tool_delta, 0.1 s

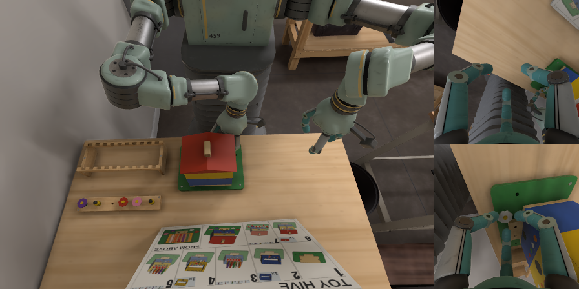R 14 652 345, -16 97 -17, -54 -23 -81, 33, tips 0 -25 147, 22 12 147, -22 12 146. L 259 516 281, 1 100 0, -46 0 -89, 57, tips 0 37 147, 31 -18 146, -32 -18 147. Base. Camera 705, -3 89 46, 100 3 0

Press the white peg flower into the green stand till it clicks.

R500501500499500500499t500502500i498499500m501499500 L500500500500500500499t500500500i501500500m500500500 B500500500
